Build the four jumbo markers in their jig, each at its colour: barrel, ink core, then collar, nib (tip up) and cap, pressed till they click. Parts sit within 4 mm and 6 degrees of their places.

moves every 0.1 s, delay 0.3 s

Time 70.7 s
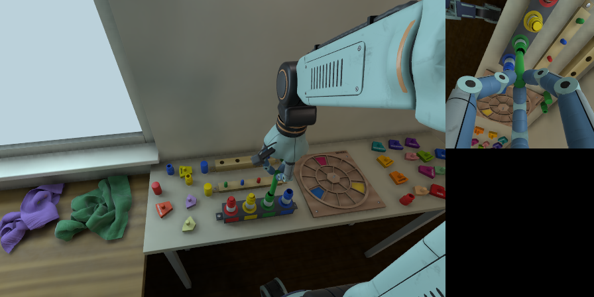C547 R535613334501600501485500599010t500487646i511506647m489506646e541508257

R500513499
R500519500
R500526500
R500531500
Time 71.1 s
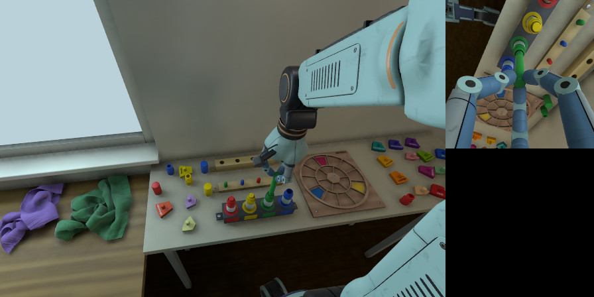C547 R535616334499600500485500599010t500487646i511506647m489506646e540508260

R500531499
R500528500
R500522500
R500514500
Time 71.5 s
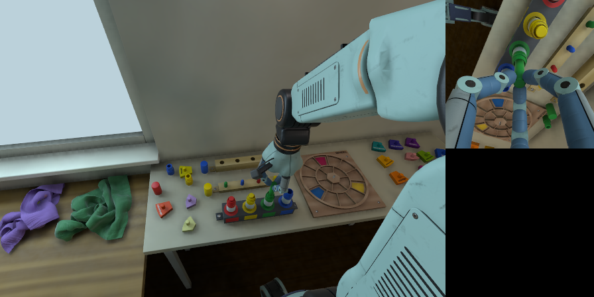C547 R535629334499600500485500599010t500487646i511506647m489506646e540509267

R500507499m510493494
hold
R500500500
hold
